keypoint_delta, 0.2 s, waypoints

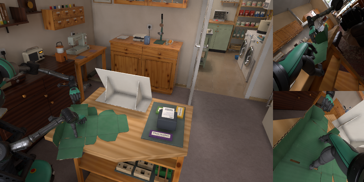R -338 777 864, 10 99 4, -8 -3 100, 96, tips 15 -13 123, 21 106 124, 4 106 125, -13 107 122, -28 104 102. L -439 781 1134, 22 87 -45, -28 50 82, 27, tips 16 -18 106, 16 -76 108, 6 -43 74, -10 -40 66, -22 -39 59. Base. Camera 791, 2 49 87, 100 -3 0

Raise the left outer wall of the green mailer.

R504526502491498501496502488t509518504i500500500m497494503r500500500 L505520496497502504500498497t500500501m500500500l500500499
